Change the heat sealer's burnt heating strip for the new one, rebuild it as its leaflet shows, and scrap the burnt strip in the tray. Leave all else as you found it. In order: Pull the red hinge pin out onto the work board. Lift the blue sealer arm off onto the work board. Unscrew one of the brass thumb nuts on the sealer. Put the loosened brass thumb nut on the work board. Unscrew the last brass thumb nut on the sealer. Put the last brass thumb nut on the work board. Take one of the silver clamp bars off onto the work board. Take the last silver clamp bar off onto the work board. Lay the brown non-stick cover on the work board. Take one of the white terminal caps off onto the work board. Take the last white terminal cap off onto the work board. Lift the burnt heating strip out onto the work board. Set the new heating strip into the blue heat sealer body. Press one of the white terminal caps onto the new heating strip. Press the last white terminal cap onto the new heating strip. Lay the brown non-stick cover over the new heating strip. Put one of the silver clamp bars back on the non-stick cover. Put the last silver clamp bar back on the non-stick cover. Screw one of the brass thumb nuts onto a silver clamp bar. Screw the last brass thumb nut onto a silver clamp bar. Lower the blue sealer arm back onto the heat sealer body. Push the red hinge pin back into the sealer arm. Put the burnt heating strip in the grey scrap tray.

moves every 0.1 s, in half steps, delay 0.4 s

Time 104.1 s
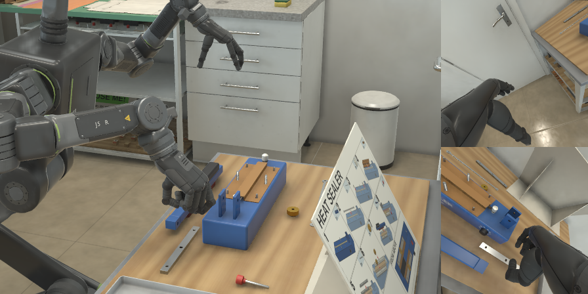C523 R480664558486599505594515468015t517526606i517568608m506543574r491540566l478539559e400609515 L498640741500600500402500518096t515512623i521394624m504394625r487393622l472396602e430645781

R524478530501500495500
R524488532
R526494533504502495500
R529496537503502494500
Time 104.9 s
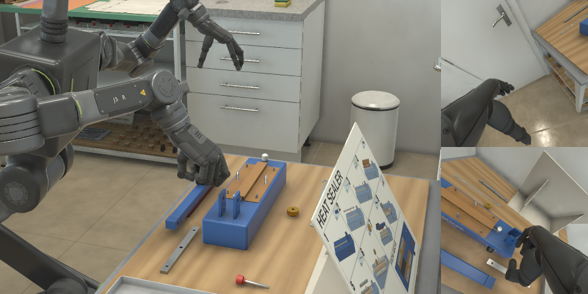C523 R488655568490599508594512468015t517526606i517568608m506543574r491540566l478539559e409601518 L498640741500600500402500518096t515512623i521394624m504394625r487393622l472396602e430645781

R528502535503500494500
R525504531
R530510538503500494500
R544516555504502491500
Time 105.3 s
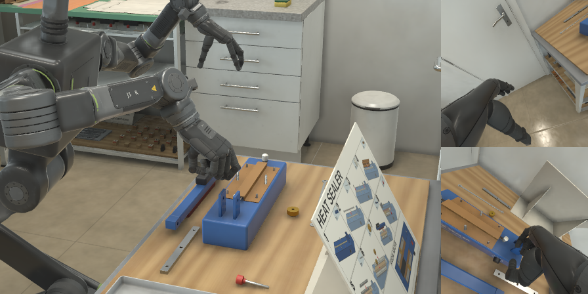C523 R494655575494599510594508468015t517526606i517568608m506543574r491540566l478539559e416600521 L498640741500600500402500518096t515512623i521394624m504394625r487393622l472396602e430645781

R559522572506502487500
R569526585506500487500e585502554
R560530574506500487500e572504551
R544532555e556514539
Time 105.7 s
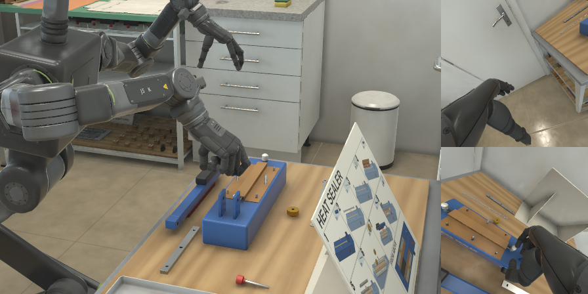C523 R500656582498599511594506467015t517526606i517568608m506543574r491540566l478539559e424598525 L498640741500600500402500518096t515512623i521394624m504394625r487393622l472396602e430645781

R522526529503502494500e531516521
R507516512
hold
R497498499
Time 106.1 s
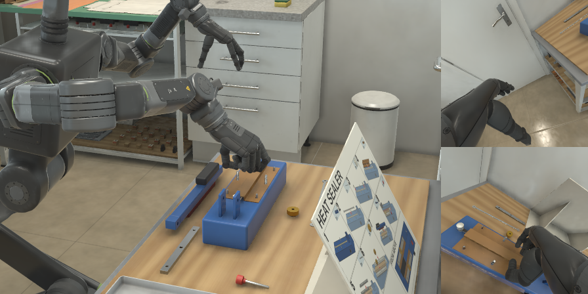C523 R513662597505599515594500467015t517526606i517568608m506543574r491540566l478539559e439598534 L499640742500600500402500518096t515512623i521394624m504394625r487393622l472396602e430645781

hold
hold
R498510497
R496522498
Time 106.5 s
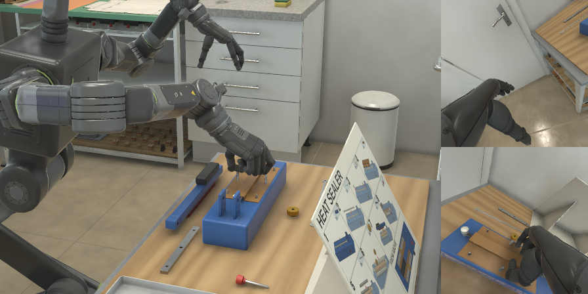C523 R515665600507598516594498466015t517526606i517568608m506543574r491540566l478539559e443600537 L498640741500600500402500518096t515512623i521394624m504394625r487393622l472396602e430645780

R496528498
R497524499
R497520499
R497514499t501502500i501497500
R499508498t501504500i501495500
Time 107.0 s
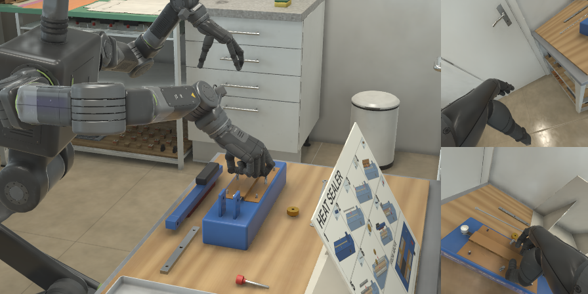C523 R515667600507598516594498466015t517526606i517568608m506543574r491540566l478539559e443602537 L498640742500600500402500518096t515512623i521394624m504394625r487393622l472396602e430645780

R499504498t501504500i501495500
Rt500503500i499500500
Rt500500499i500498499
Rt500505498i501492496m500500498r500500498l501501499
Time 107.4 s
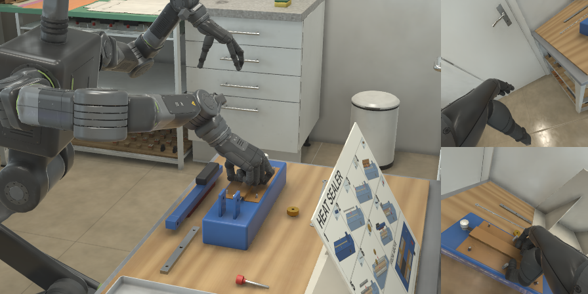C523 R515671600507598516594498466015t517526606i517568608m506543574r491540566l478539559e444604537 L498640742500600500402500518096t515512623i521394624m504394625r487393622l472396602e430645780

Rt501510496i503487494m500500497r500500497l501501497
Rt501512496i503487494m500500497
Rt501513496i502486494m500500497r500500497
Rm500500497r500500497l500500498
Rt501513495i502486493m500500497l500500498
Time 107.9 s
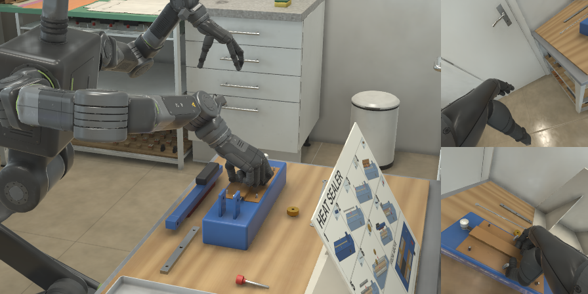C523 R515671600507598516594498466010t517529605i518564607m506543574r491540566l478539559e444605537 L498640742500600500402500518096t515512623i521394624m504394625r487393622l472396602e430645780

Rm500500497r499500497l500500498
R497498499m500500497l500501498
R498490501m500500497r500501497l500501498
R498480501
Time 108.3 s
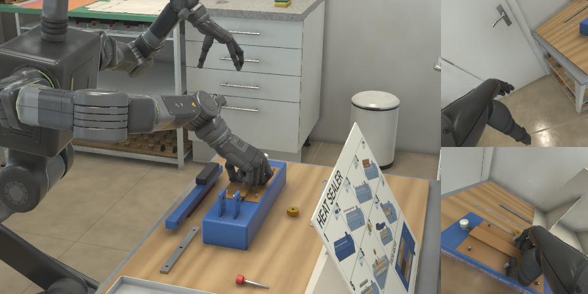C523 R515671600507598516594498466010t517529606i517564608m506543570r491540562l479540556e444604537 L498640742500600500402500518096t515512623i521394624m504394625r487393622l472396602e430645780

R497474499m500501497r500501498l500501498
R497472499
R497472499t500511495i501487494r499501499e496482500
R497474499t499507497i500491496m500501499r500501499e497480502
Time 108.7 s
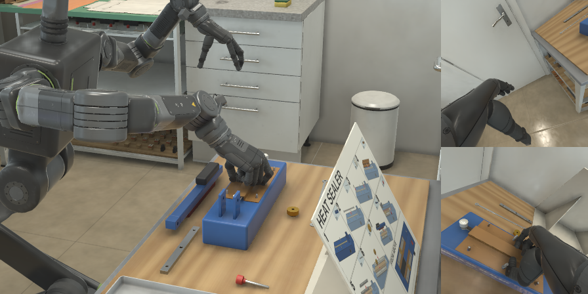C523 R515671600507598516594499466009t518529606i519564608m506543566r490540559l478541553e444604537 L498640741500600500402500518096t515512623i521394624m504394625r487393622l472396602e430645780

R497474499t500505497i500493496l500500499
R499480498i501493496r500501499
R499486498t501506497i502491496
Rt500508496i502490495
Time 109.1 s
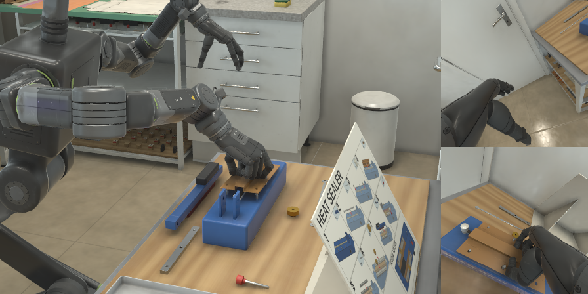C523 R515667600507598516594498466010t518529606i519564608m506544563r490541557l478542551e443602536 L498640741500600500402500518096t515512623i521394624m504394625r487393622l472396602e430645780

Rt500509496i502489495r500501500
Rt500511495i502487494
Rt501512494i503486493
Rt501513494
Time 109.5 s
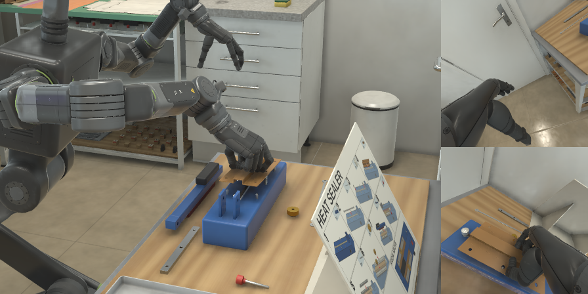C523 R515663600507598516594498467010t518529606i518564608m506545563r490542556l478542551e443600537 L498640742500600500402500518096t515512623i521394624m504394625r487393622l472396602e430645781

hold
Ri501486492
R497496495
R500482481
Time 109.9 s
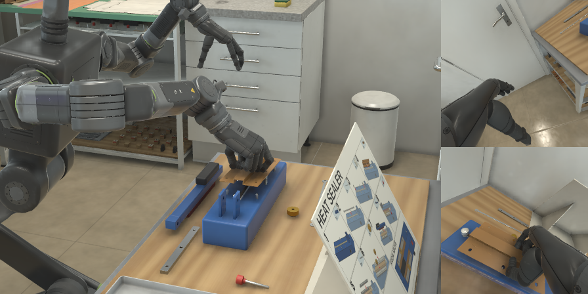C523 R515663600507598516594498466010t518529606i518564608m506545563r490543556l478542550e443600537 L498640742500600500402500518096t515512623i521394624m504394625r487393622l472396602e430645781

R505464462502498499500
R513446435
R515438412504498500500
R517432399e443490462
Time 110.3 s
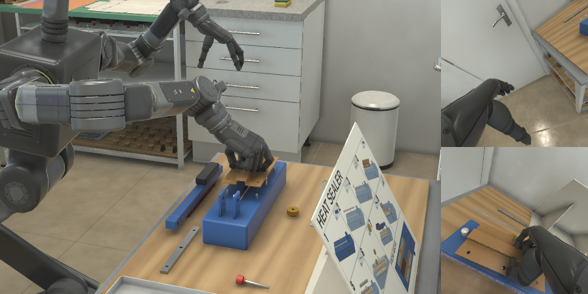C523 R515663600507598516594498467010t518529606i519564608m506545563r490543556l478542550e442600537 L498640742500600500402500518096t515512623i521394624m504394625r487393622l472396602e430645781

R516432398504500500500e445490470
R517430399503500498500e453492475
R518432397503500498500e460496479
R519432398503498498500
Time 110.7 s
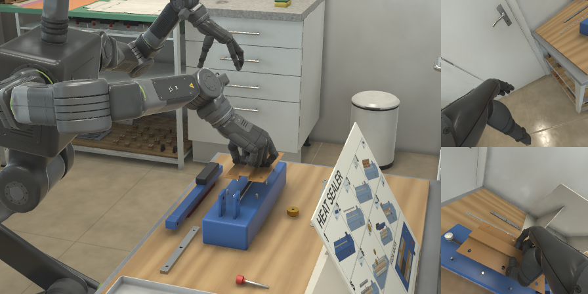C523 R517655589507598517595498467010t518529607i518564608m506545563r490543556l478542550e435598531 L498640742500600500402500518096t515512623i521394624m504394625r487393622l472396602e430645780

R518432397
R517434399503500498500
R516440405503500498500
R512478426
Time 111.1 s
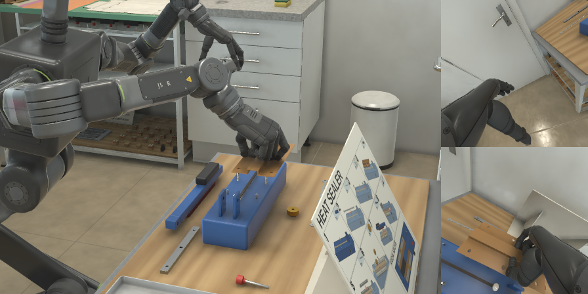C523 R521642570508598520595499468010t518529607i518564608m506545563r490543556l478542550e426597526 L498640741500600500402500518096t515512623i521394624m504394625r487393622l472396602e430645780

R507522452e498508497
R503556477
R499568491
R497574499t501511494i502487493
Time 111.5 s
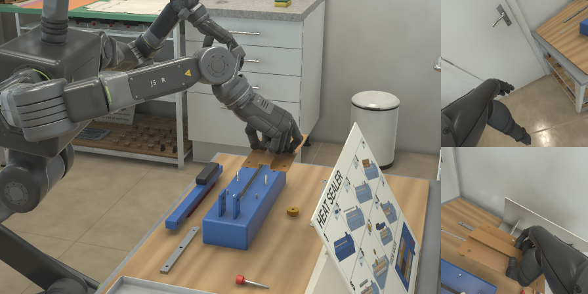C523 R525629550509597522595499468010t518529607i518564608m506545563r490543556l478542550e423597524 L498640741500600500402500518096t515512623i521394624m504394625r487393622l472396602e430645780

R497574499t500507497i501491496
R498574501t500505497i500493496
R498576501
R498574501e501520497
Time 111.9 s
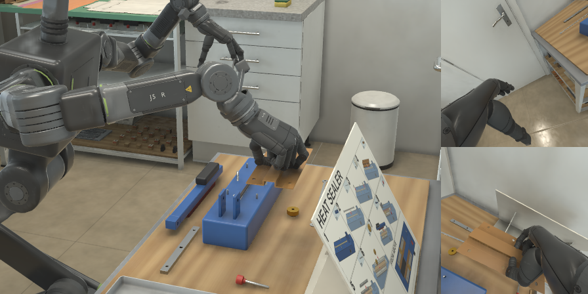C523 R526637544508597522595499469010t518529607i518564608m506545563r490543556l478542550e422600523 L498640741500600500402500518096t515512623i521394624m504394625r487393622l472396602e430645780

R497574499i501493497e503522498
R497574499e504518500
R497574499
R497574499
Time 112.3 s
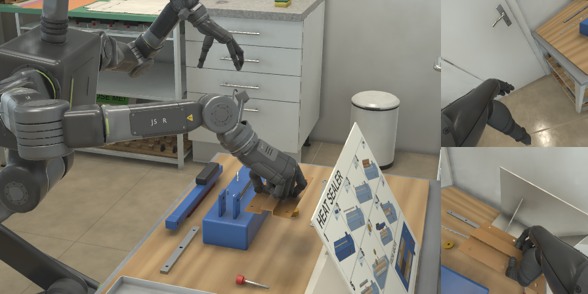C523 R526652544509597522595499468010t518529606i518564608m506545563r490543556l478542550e422606522 L498640741500600500402500518096t515512623i521394624m504394625r487393622l472396602e430645780

R497574499
R497572499
R498566501
R498552501
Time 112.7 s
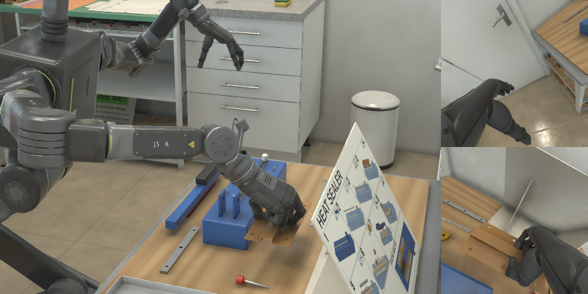C523 R526667544509597522595499468010t518529606i518564608m506545563r490543556l478542550e422609522 L498640741500600500402500518096t515512623i521394624m504394625r487393622l472396602e430645780

R498534501t500504498i501494497
R498516501t500501499i500498499
R499506498t500499500i500501500
Rt500498500
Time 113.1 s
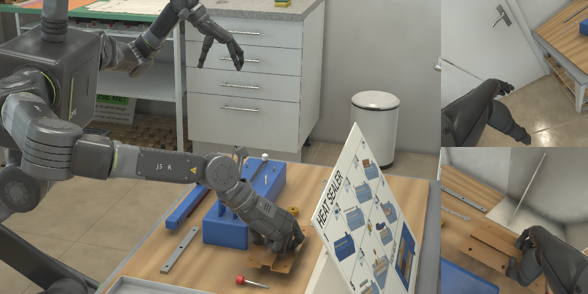C523 R526681544509597522595499468010t518529606i518564608m506545563r490543556l478542550e424615522 L498640741500600500402500518096t515512623i521394624m504394625r487393622l472396602e430645780

R499500498t500497500i500502500
Ri500503500
R497500499t499497500i499504500
Rt499497500
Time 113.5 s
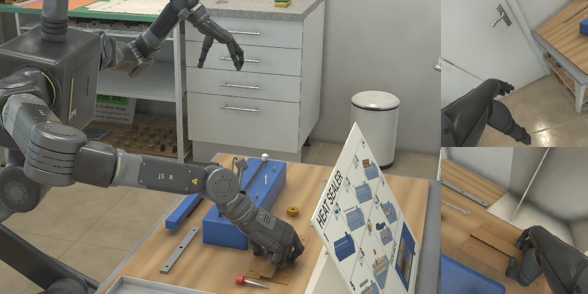C523 R526686544509597522595499468011t518529606i517565608m506545563r490543556l478542550e425617523 L498640741500600500402500518096t515512623i521394624m504394625r487393622l472396602e430645780

Ri499503500
Rt499498501
R497488499
R497466499t499500501m500498512r500497510l501497508e496482498
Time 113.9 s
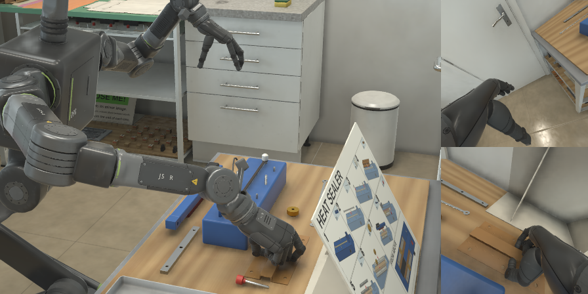C523 R526686544509597522595499468016t518526606i517568608m506545563r490543556l478542550e425617523 L498640741500600500402500518096t515512623i521394624m504394625r487393622l472396602e430645780

R500440500t500503500i501496499m500498511
R498422501t500508498i501492497m500499506r500499505l501499505
R498414501t500500499i500499500m500501503r500500503l500500503
R498414501t500498500
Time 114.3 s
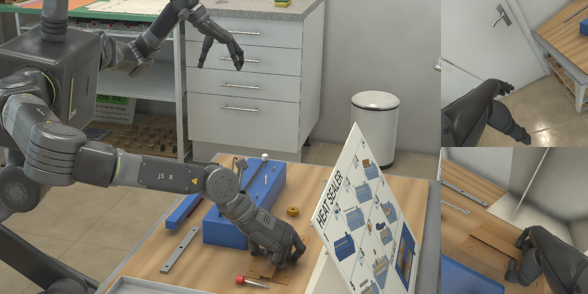C523 R526685544509597522595499468019t517524606i517570608m506545563r490543556l478542551e425617522 L498640741500600500402500518096t515512623i521394624m504394625r487393622l472396602e430645780

R500416500
R498416501e497468502
R497416499
R498414501
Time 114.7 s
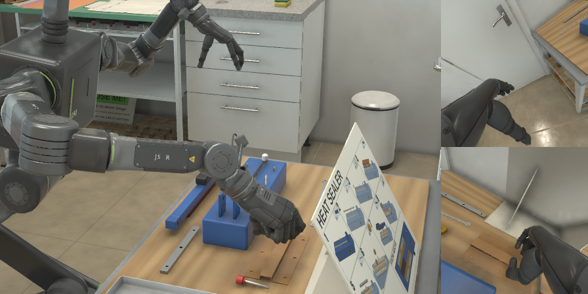C523 R526671544509597522595498468012t517528605i518566607m506543573r490540565l479539558e423612522 L498640741500600500402500518096t515512623i521394624m504394625r487393622l472396602e430645781

R497416499
R500414500
R499414498
R498416501e504466511
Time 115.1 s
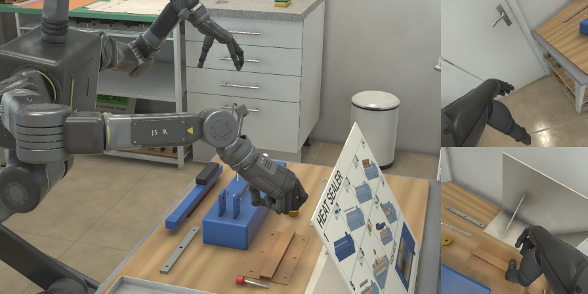C523 R526655544509597522595499468016t517525606i517568608m506544574r490540566l478539559e422607522 L498640741500600500402500518096t515512623i521394624m504394625r487393622l472396602e430645781

R498416501
R498414501
R497416499
R498416501
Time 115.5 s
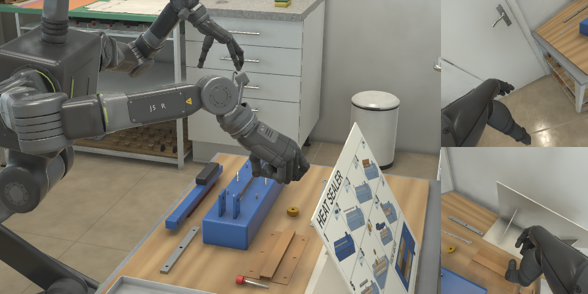C523 R526640544509597522595499468016t517525606i517568608m506544574r490540566l478539559e422602523 L498640741500600500402500518096t515512623i521394624m504394625r487393622l472396602e430645781

R499422498
R498428501
R497448499e508472514
Re502482508
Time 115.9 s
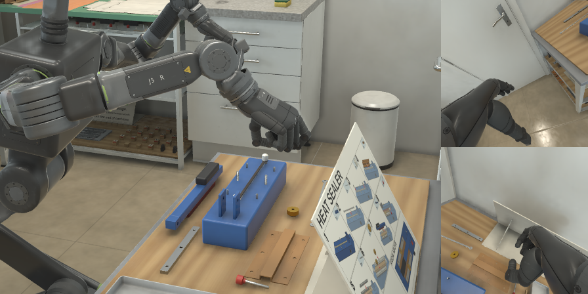C523 R526624544509597522595499468016t517525606i517568608m506544574r490540566l478539559e423596525 L498640741500600500402500518096t515512623i521394624m504394625r487393622l472396602e430645780

R497492499
hold
hold
hold
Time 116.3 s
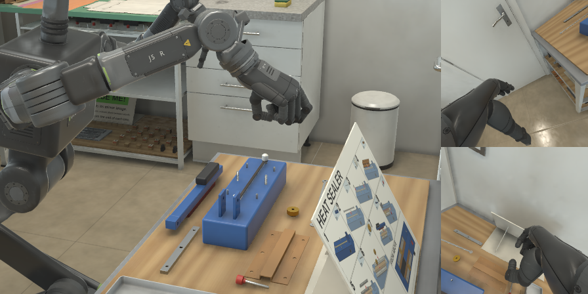C523 R526612544509597522595499468016t517525606i517568608m506544574r490540566l478539559e425591527 L498640741500600500402500518096t515512623i521394624m504394625r487393622l472396602e430645781

hold
Rt500500501i500501502
Rt501495509i500509511m499501512
Rt502481517i502522517m498509532
Rt500473516i502532513m499537547
Rt500471508i505527505m501559537
